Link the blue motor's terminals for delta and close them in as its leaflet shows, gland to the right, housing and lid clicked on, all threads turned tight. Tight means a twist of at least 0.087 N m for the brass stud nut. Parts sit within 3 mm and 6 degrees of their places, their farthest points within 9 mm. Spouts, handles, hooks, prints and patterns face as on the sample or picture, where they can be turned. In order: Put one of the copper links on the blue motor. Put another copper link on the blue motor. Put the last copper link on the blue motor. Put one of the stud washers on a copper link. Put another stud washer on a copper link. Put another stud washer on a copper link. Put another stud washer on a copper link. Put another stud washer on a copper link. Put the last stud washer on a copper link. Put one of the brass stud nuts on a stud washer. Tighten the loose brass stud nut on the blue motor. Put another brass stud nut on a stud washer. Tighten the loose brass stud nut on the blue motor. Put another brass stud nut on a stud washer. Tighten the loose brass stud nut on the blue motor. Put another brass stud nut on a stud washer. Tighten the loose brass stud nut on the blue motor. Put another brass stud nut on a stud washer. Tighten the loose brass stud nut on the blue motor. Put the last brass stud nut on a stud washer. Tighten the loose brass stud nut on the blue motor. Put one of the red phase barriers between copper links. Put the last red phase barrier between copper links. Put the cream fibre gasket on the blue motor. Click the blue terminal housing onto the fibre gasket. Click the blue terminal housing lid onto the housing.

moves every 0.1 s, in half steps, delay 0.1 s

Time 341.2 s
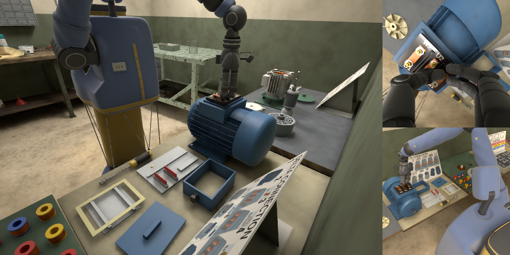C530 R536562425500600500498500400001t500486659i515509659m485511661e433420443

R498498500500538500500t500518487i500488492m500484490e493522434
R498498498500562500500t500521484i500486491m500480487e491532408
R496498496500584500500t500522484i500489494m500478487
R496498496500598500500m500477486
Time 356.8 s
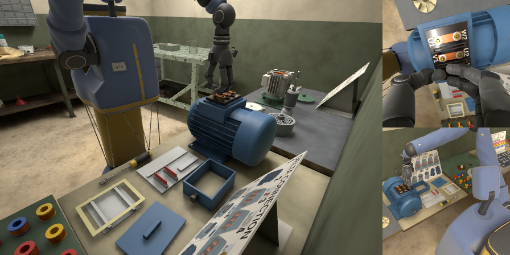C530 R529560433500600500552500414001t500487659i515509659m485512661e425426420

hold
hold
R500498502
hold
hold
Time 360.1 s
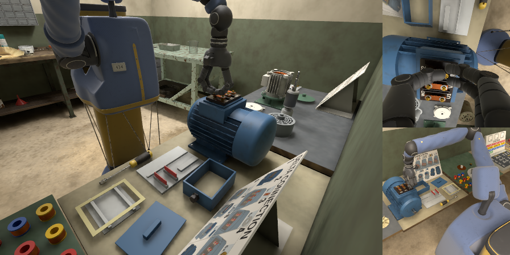C530 R526561430501600500428500570000t500487659i515506658m485512661e426451391

R496500508498596500500e510526484
R498500510498598500500e510528484
R498500510500596500500e512530484
R500500510500596502500e512530486
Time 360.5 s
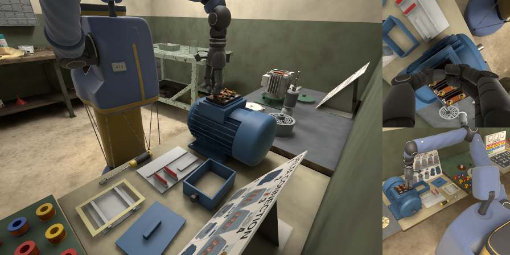C530 R525561432501600500492500600000t500488659i515506658m485512660e427456387

R500500510500596502500e514528488
R502500510500596500500e512528488
R504500508500594500500e508508498
R504500506500590500500e504492510
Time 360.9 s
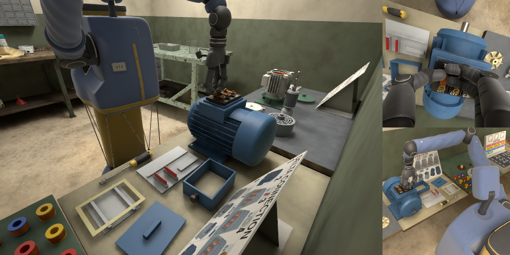C530 R526562433501600500566499575000t500488659i515506658m485512660e429461384

R504500506498590500500
R504500506500588500500e510518494
R506500504500588500500e508510498
R504500502500578500500e500482514
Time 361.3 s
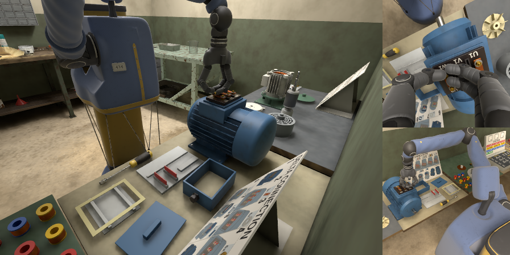C530 R527562434501600500598499519000t500489659i515506658m485511660e430462385

R504498502500564500500t500501500i500501501m500495498e494462524
R502498502500540500500m500498499e494464522
R500496502500518500500t500499500i500501500m500501500e494474516
R498496502500490500500t500498500i500502500m500502500e490468522
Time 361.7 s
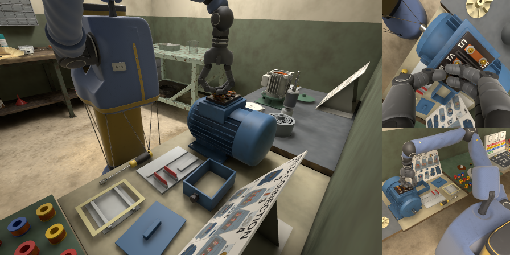C530 R527562434500600500599500487000t500488659i515507659m485512660e429455389

R496494502500462500500t500496500i500503500m500503500e490468522
R496492502500432498500t500496500i500504500m500504500
R496494502500412498500i500505500m500502500e490474516
R494498500500406500500i500504501
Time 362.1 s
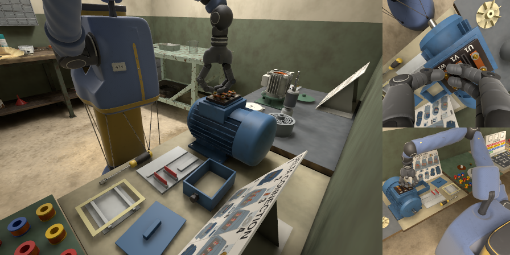C530 R527561433501600500595499530006t500484659i515511659m485516660e426447394

R494496500500408500500i500504501
R496498500500412500500
R496496498500408500500
R496498496500402500500
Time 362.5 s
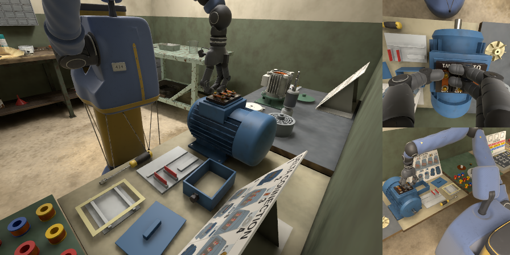C530 R526561433500600500562500579008t500484659i515514659m485516660e425444397

R498498498500400500500
R500498496500400500500e494476524
R500496496500400500500
R500496496500402500500e496474530
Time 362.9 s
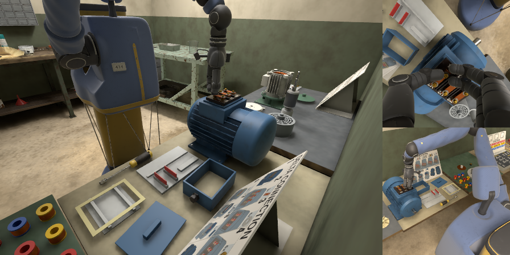C530 R525561432500600500493500600009t500484659i515515660m485516660e423438401

R502498496500400498500
R504498498500400498500e501474534
R506498498500400500500
R506496498500398500500
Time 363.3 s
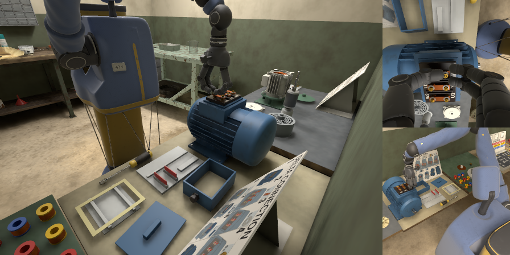C530 R526561430500600500421500561009t500484659i515515660m485516660e423431411

R506498500500398500500e505476540
R506496500500396498500
R506498502500396498500e507476546
R508498504500396498500
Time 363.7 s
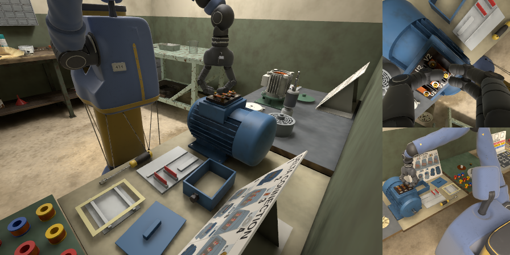C530 R527561430500600500400500499009t500484659i515515660m485516660e423426417

R508498504500396500500
R506496506500394500500
R504496506500392498500e511480554
R504496508500392498500
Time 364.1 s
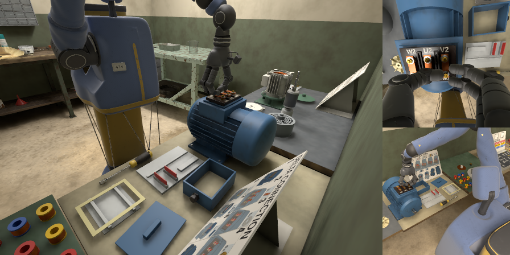C530 R529561430500600500430500428009t500484659i515515660m485516660e425421428

R504498510500390500500
R502500510500390500500
R500500510500396500500
R498500508500414500500e506498520
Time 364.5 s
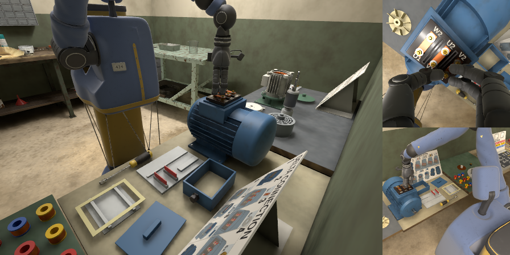C530 R529561432500600500504500400009t500484659i515515660m485516660e427417441

R498502508500438500500t500505500i500496501m500495500e502506486
Rt500506500e499512466
R500500500i500495501m500494500
R500498502500502500500t500500499i500495500m500494500
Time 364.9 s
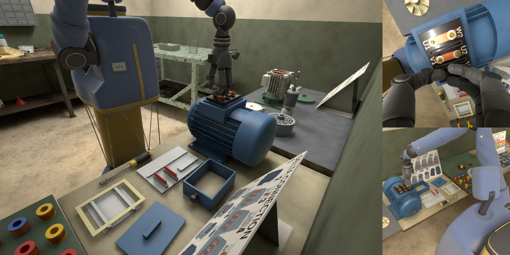C530 R529562433500600500540500408002t500487660i515512661m485512661e427417441

Rt500502498i500499499m500498499e504506486
R500500502500502500500t500504496i500499498m500497497
Rt500506496i500498497m500495495
R500498502500504500500i500498498m500495496
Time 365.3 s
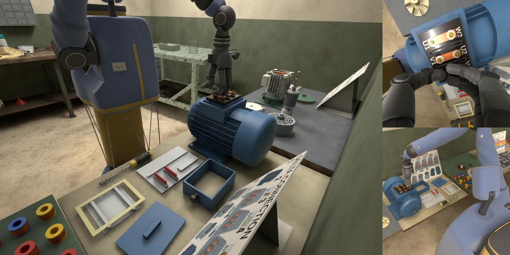C530 R529562433500600500539500408001t500487659i515509659m485512661e427418439

R502498502500522500500i500498499e501516462
R502498500500546500500m500494497e499534422
R502498496500576500500e499542410
R500498496500598500500
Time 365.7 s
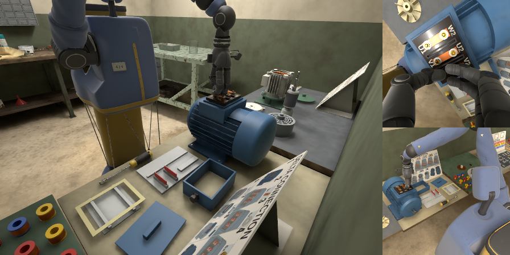C530 R529562432500600500517500401000t500487659i515507658m485512661e426421431

R500498496498608500500
R498500496498610500500
R496500496500606500500
R494500498500602502500
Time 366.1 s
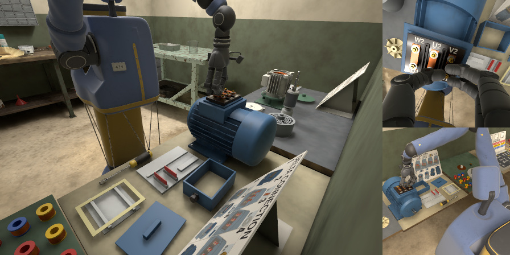C530 R529562431501600500442500419000t500487658i515507658m485512661e425428417

R494500498500604502500e503532460
R494500500500604502500
R492500502498602500500
R492500504498602500500
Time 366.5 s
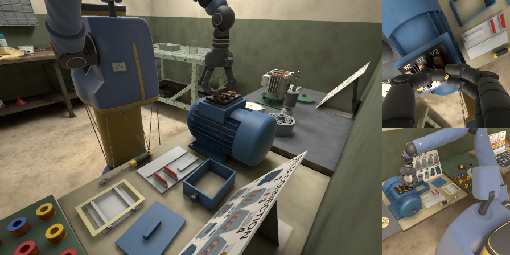C530 R528562430500600500402500482000t500487658i515507658m485512661e424434407

R492500504500600500500e503530466
R492498506500600502500
R492498508500598502500
R492500510500600500500e506534470
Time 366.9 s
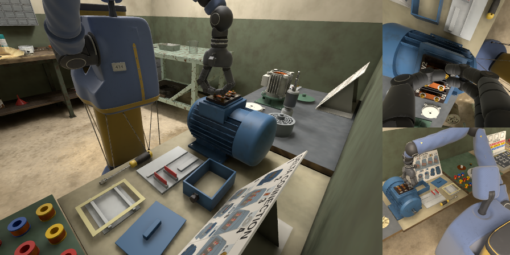C530 R526562430500600500416501554000t500487658i515507658m485511661e424440399

R494500510500596500500t500505498m500494496e506526478
R496498510500590502500e508516490
R496498512500588502500e508518488
R498500512500590500500e510524484
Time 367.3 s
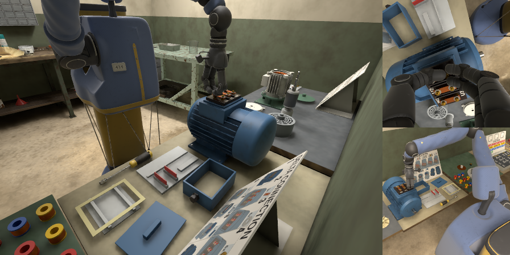C530 R525562431500600500479500598000t500487659i515507658m485511661e425446394

R498500512500594500500e512530480
R500498512500598500500e514532480
R502498512500598500500t500502499i500501501m500496498e514532482
R504498512500598500500e514532482
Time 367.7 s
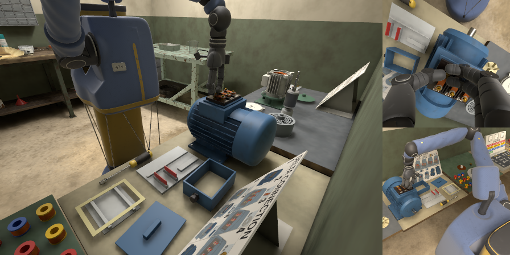C530 R525562433501600500548500588000t500488659i515507658m485511660e426452390

R504500510500598500500e516532484
R506500508500598502500e518530488
R506498506500598502500e516528490
R506498504500596500500
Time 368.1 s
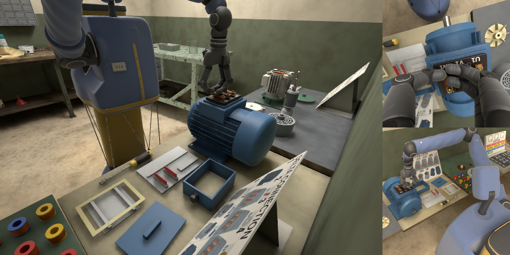C530 R527562434500600500594500533000t500488659i515507659m485511660e429458387

R506498502498580500500e506498506
R504498502498560500500m500497498e498468524
R502498504500536500500t500501500m500499500e496466524
R500496504500514500500t500499500i500502501m500501500e494472520
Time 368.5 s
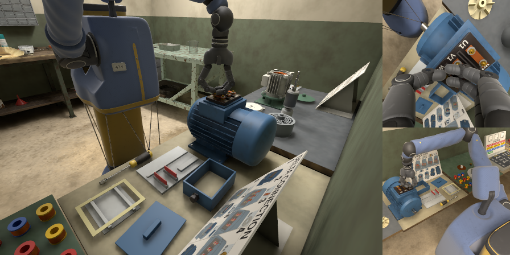C530 R527562434501600500599499489000t500488659i515506658m485511660e429456389

R498494502500482500500t500497500i500503501m500502500e492466526
R498492502500454500500t500496500i500504500m500503500
R496492504500430500500t500496500i500504500m500504500e492472518
R494496502500410500500i500505501m500502500e490472520
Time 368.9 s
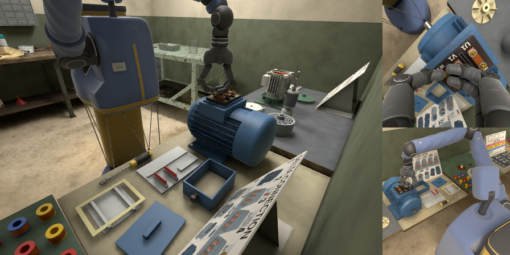C530 R527561434500600500600500508004t500485659i515510658m485513660e427449393

R494496500500406500500
R494498498500408500500i500503501e494492504
R496496498500410500500i500502501
R496498498500406500500
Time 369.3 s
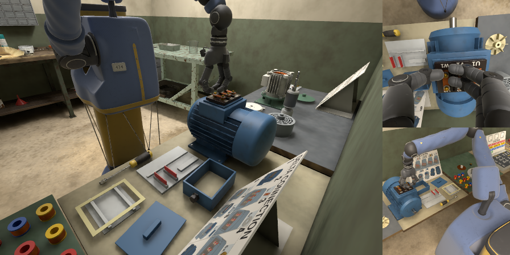C530 R526561433500600500572500570008t500484659i515514659m485515661e425444397

R496498498500404500500e492474522
R498498498500402500500
R498496496500400498500e492470528
R500498496500400498500
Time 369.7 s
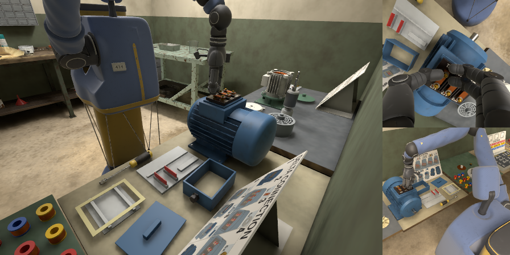C530 R525561432500600500508500600009t500483659i515514660m485515661e424439401

R502496496500402500500
R504498496500400500500e501474536
R504498496500396500500
R504496498500396500500
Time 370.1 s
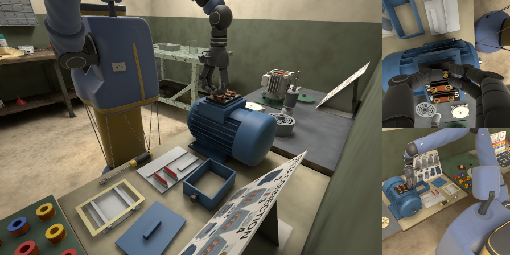C530 R526561431500600500438500578009t500483659i515514660m485515661e423432408

R504498500500398500500e505476540
R506498498500398498500
R508498500500396498500e507476544
R508496502500396500500e509478548
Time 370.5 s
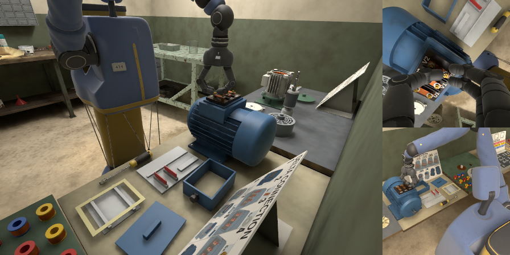C530 R527561430500600500401500512009t500483659i515514660m485515661e423426418

R506496506500398500500e509480548
R506498506500396498500
R506496506500394498500
R506498508500392500500e513482554
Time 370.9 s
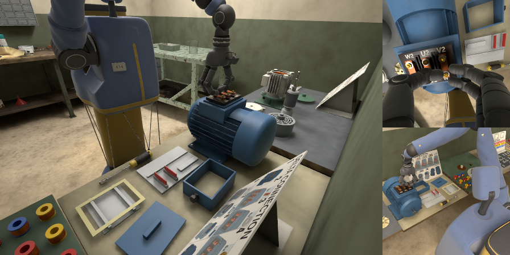C530 R528561430500600500421500439009t500483659i515514660m485515661e425421429

R504498508500392500500e515482558
R504498510500390500500e515486556
R502498510500390500500e513488554
R500500508500400500500e511494540
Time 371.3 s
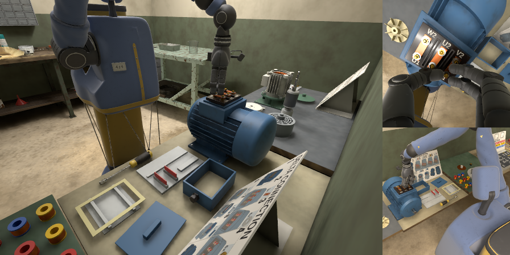C530 R529561432500600499501499400009t500483659i515514660m485515661e428416444

R498500506500422500500e504502504
R498502506502446500500t500506499i500495500m500494499e502508474
R498502504502478500500e499510466
R500500502500500500500t500505500e500510472
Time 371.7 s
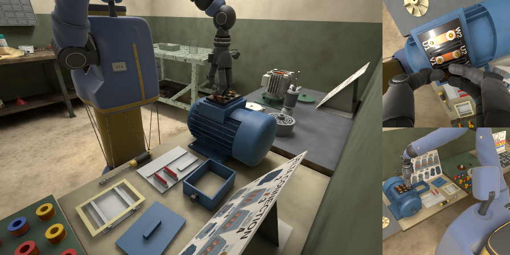C530 R529562433500600500541500409004t500486659i515513660m485513660e428416445

Rt500499500i500495500m500499500
Rt500501499i500500499m500498499
Rt500503497i500499499m500497498
Rt500505497m500496498
R500498502500508500500t500502498i500501500m500498498e502508482
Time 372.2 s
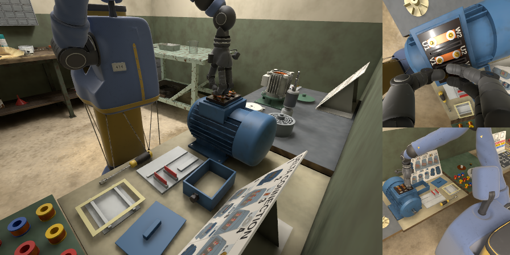C530 R529562433500600500539500408001t500486659i515509659m485512661e427417441

R500498502500528500500e499520448
R500500500500554500500e497534412
R500500496500584500500m500496498
R498498494500602500500t500502499i500499499
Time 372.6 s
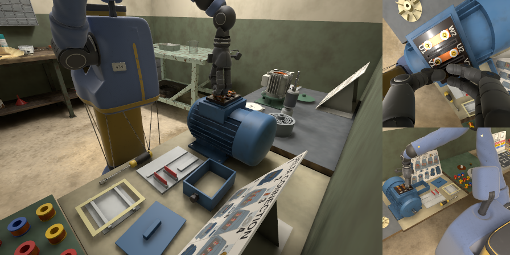C530 R529562432500600500519500402001t500487658i515510659m485513660e426420431

R498498496498606500500t500503499i500499500
R498498498498606502500t500504498m500496498
R496498498500604502500t500505498i500498500
R496500498500604500500i500498499m500495497
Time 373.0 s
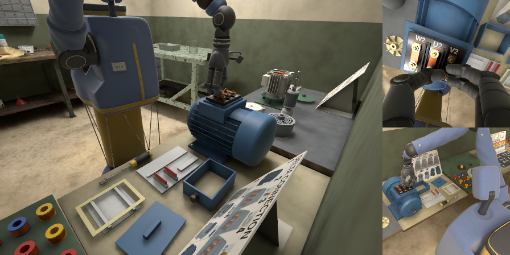C530 R529562431500600500445500417001t500487658i515509659m485512660e425427418

R494500498500604500500m500494497
R492500500500604500500t500505497e501532460
R492500502498602502500i500499500
R492500504498602502500
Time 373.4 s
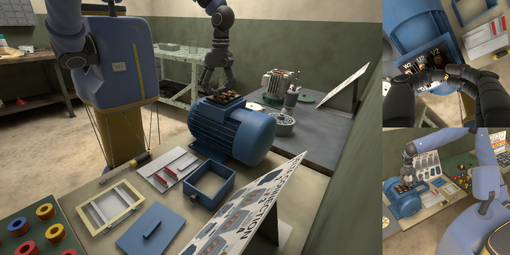C530 R528562430501600500402501479000t500487659i515507658m485512660e424433408

R492500506500600502500
R492500506500600500500e503532464
R494500508500598500500e506528472
R494500510500598502500
